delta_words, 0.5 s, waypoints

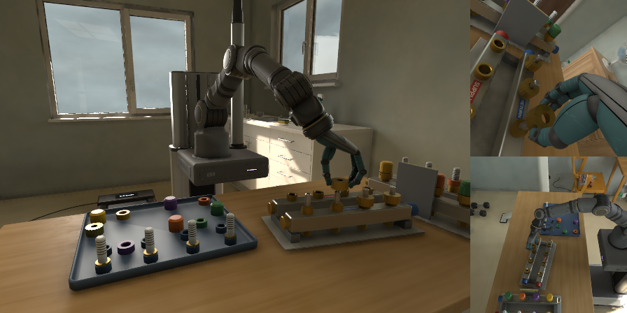R 225 177 571, 0 100 0, 98 0 -20, 29, tips 12 18 104, 20 59 105, 5 60 105. Base. Camera 307, 0 21 98, 100 0 0

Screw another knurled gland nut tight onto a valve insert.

R left 2 down 19 away 1 tipaway 0 close 14t501517496i499492498m500491497 B500500500
